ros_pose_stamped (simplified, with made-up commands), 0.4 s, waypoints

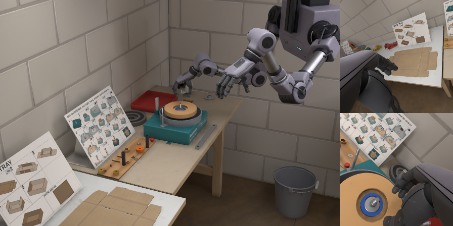R 546 -312 210, 1 1 -100, 90 -44 0, 46, tips 15 16 124, 23 77 125, 5 77 125, -11 40 66, -27 38 60. L 593 425 527, 0 0 -100, -100 0 0, 96, tips 15 12 123, 26 -105 124, 5 -106 125, -16 -106 122, -40 -102 103. Base. Camera 1286 1890 1202, -26 -86 -43, -96 29 -1
right_pose: {position: {x: 0.5463, y: -0.3116, z: 0.2099}, orientation: {x: -0.848, y: -0.531, z: -0.007, w: 0.002}}
right_gripper: {position: 0.0457}
right_thumb: {thumb_x: 0.0149, thumb_y: 0.0163, thumb_z: 0.1244}
right_index: {index_x: 0.0232, index_y: 0.0770, index_z: 0.1252}
right_middle: {middle_x: 0.0050, middle_y: 0.0771, middle_z: 0.1255}
right_ring: {ring_x: -0.0113, ring_y: 0.0399, ring_z: 0.0664}
right_little: {little_x: -0.0270, little_y: 0.0375, little_z: 0.0595}
left_pose: {position: {x: 0.5929, y: 0.4246, z: 0.5274}, orientation: {x: 0.707, y: -0.707, z: 0.000, w: 0.000}}
left_gripper: {position: 0.0960}
left_thumb: {thumb_x: 0.0150, thumb_y: 0.0120, thumb_z: 0.1231}
left_index: {index_x: 0.0259, index_y: -0.1054, index_z: 0.1244}
left_middle: {middle_x: 0.0050, middle_y: -0.1062, middle_z: 0.1253}
left_ring: {ring_x: -0.0161, ring_y: -0.1063, ring_z: 0.1217}
left_little: {little_x: -0.0397, little_y: -0.1020, little_z: 0.1032}
base: {forward: 0.0000, left: 0.0000, turn_left: 0.000}

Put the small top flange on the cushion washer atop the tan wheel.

right_pose: {position: {x: 0.4340, y: -0.4264, z: 0.1910}, orientation: {x: -0.946, y: -0.325, z: -0.003, w: 0.001}}
right_thumb: {thumb_x: 0.0150, thumb_y: 0.0165, thumb_z: 0.1244}
right_index: {index_x: 0.0229, index_y: 0.0768, index_z: 0.1252}
right_middle: {middle_x: 0.0050, middle_y: 0.0768, middle_z: 0.1254}
right_ring: {ring_x: -0.0113, ring_y: 0.0407, ring_z: 0.0659}
right_little: {little_x: -0.0271, little_y: 0.0377, little_z: 0.0602}
left_pose: {position: {x: 0.5927, y: 0.4247, z: 0.5273}, orientation: {x: 0.707, y: -0.707, z: 0.000, w: 0.000}}
base: {forward: -0.0002, left: -0.0001, turn_left: 0.000}
